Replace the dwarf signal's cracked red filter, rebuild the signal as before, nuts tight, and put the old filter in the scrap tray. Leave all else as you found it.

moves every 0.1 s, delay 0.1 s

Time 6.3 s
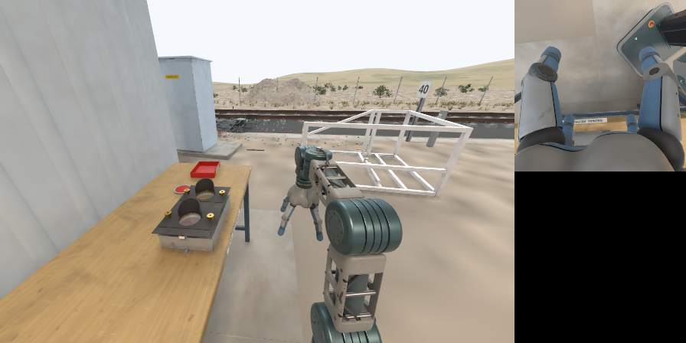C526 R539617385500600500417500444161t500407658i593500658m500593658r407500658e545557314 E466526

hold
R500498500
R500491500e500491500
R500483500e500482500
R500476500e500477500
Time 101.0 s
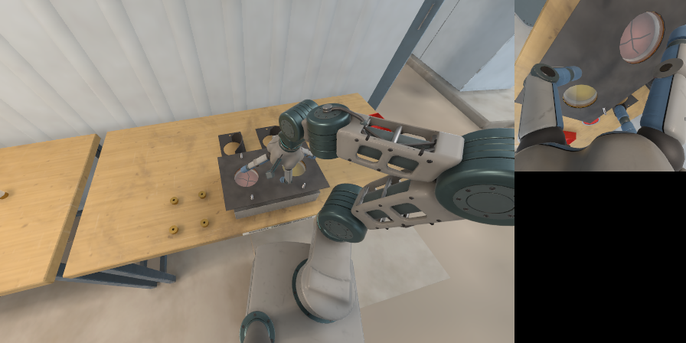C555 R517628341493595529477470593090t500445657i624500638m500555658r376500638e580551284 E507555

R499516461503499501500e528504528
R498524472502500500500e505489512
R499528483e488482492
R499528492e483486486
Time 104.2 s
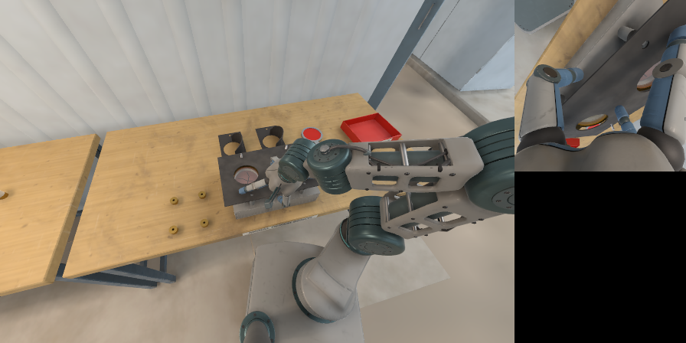C555 R516637332491594533477466591088t500448657i624500638m500555658r376500638e580546284 E507555

R502496493
R503490487t500499500
R503479489500501500500
R501470497499503499500t500495500m500504500
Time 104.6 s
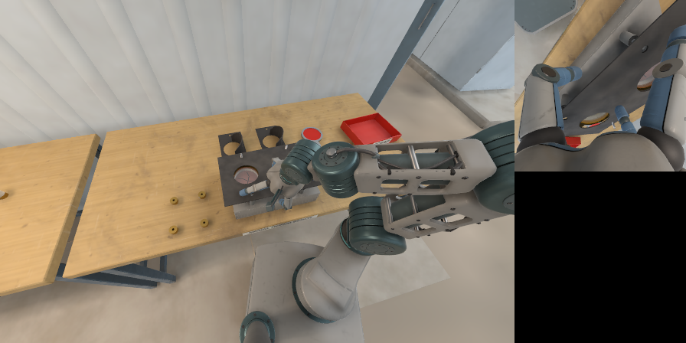C555 R516632328491594533478466591090t500446658i624500638m500555658r376500638e584546284 E507555

R498473505497510498500t500483500m500516500
R495481511496519498500t500483500m500517500
R494489515494528497500
R494495518493533497500
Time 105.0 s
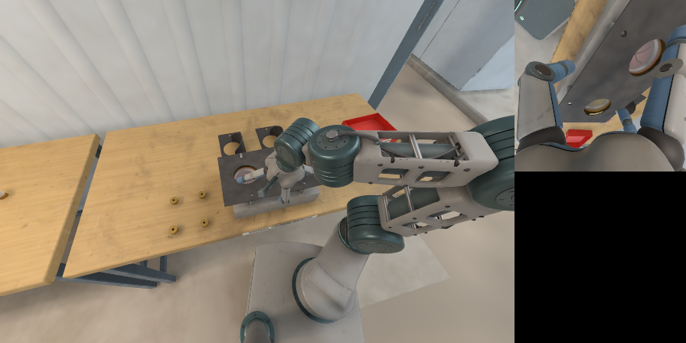C555 R516624332502596528501472596122t500429658i624500638m500570658r376500638e576545287 E507555

R494500521492536498500
R494503522491539499500
R495504523491540501500
R495504523492540503500
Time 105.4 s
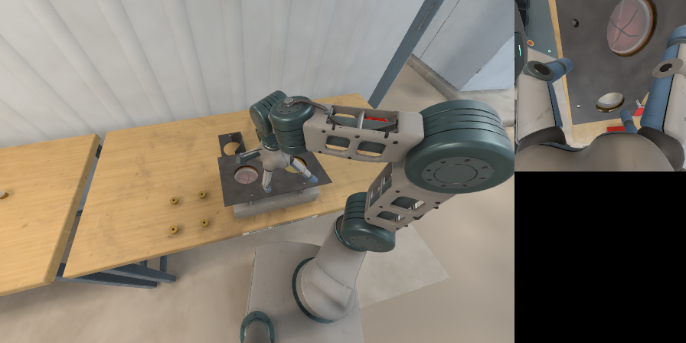C555 R513624340514598510553484583125t500428658i624500638m500571658r376500638e560546294 E507555

R496503522492540504500
R496503522493540505500
R496505521494537506500
R498507518495533506500
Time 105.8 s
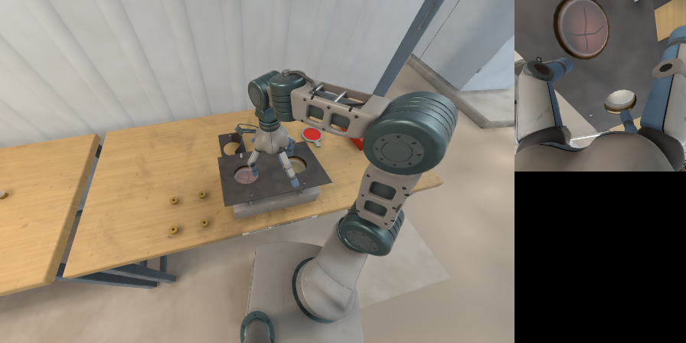C555 R511626349509599492591495542125t500428658i624500638m500572658r376500638e555549303 E507555

R499505510497520505500
R499502503499508503500
hold
hold
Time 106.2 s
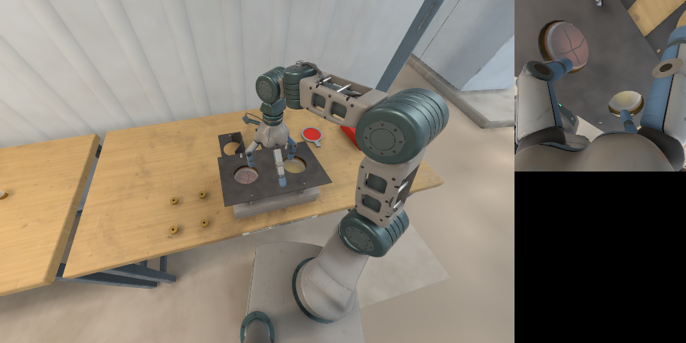C555 R511627352503599488597500524125t500428658i624500638m500572658r376500638e555549307 E507555

R500511499500499500500
R499521498
R499523497
R500519497
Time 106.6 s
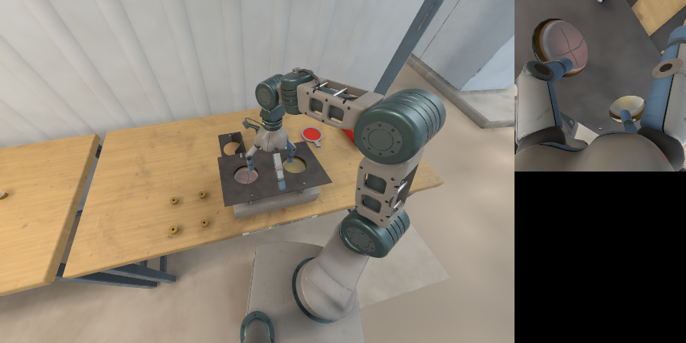C555 R510634351503599488597500525125t500428658i624500638m500572658r376500638e554550307 E507555

R501516497
R500514498
R500509499
hold
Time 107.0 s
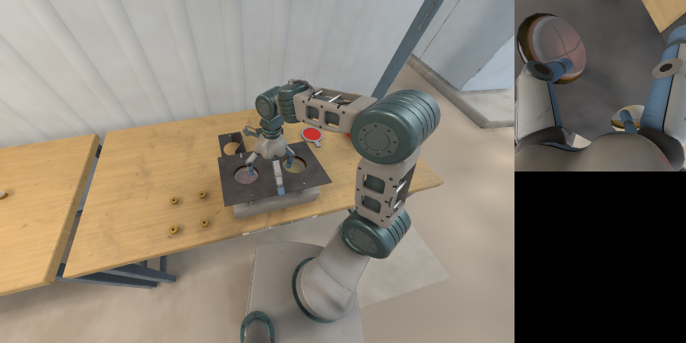C555 R510640350503599488597500525125t500428658i624500638m500572658r376500638e554551308 E507555

hold
Rt500506500m500494500
Rt500512500m500488500
Rt500512500
Rt500512500m500488500
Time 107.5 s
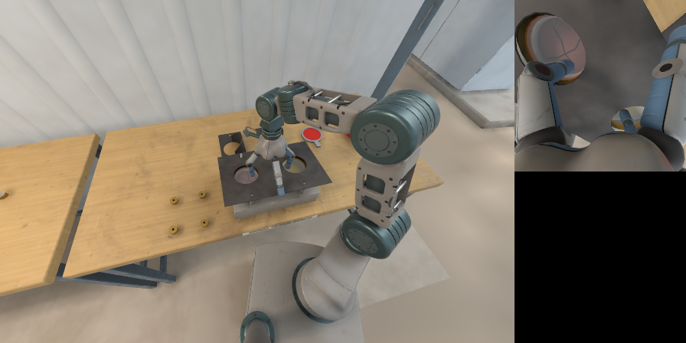C555 R510640350503599488597500525110t500436658i624500638m500565658r376500638e554551308 E507555

Rt500512500m500488500
Rt500501500m500498500
Rt500504499i498500501m500490499r501500501
Rt500513497i496500504m500476495r504500504
